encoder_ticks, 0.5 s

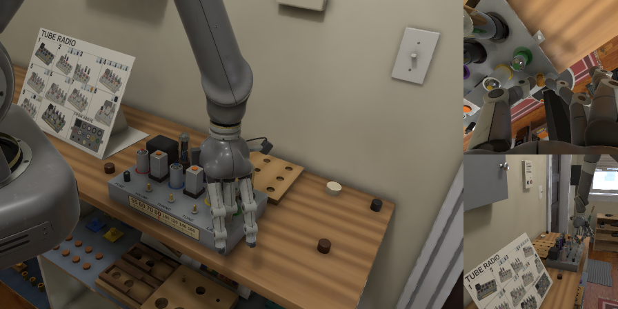R joints -29 42 -28 127 39 25 68, 461 11 88, -2 -5 -100, -36 -93 6, 16, tips 0 -21 175, 30 99 174, 0 18 177, -30 97 175. Torso joints 884. Base. Camera 53 -463 610, 57 63 -52, 77 -63 7
1720,2530,1733,3495,2497,2336,2821,16,0,-21,175,30,99,174,0,18,177,-30,97,175,884,0,0,2048

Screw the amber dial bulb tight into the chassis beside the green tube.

1883,2481,1912,3525,2278,2204,2378,18,0,-22,175,30,107,170,0,19,177,-30,106,171,884,0,0,2048
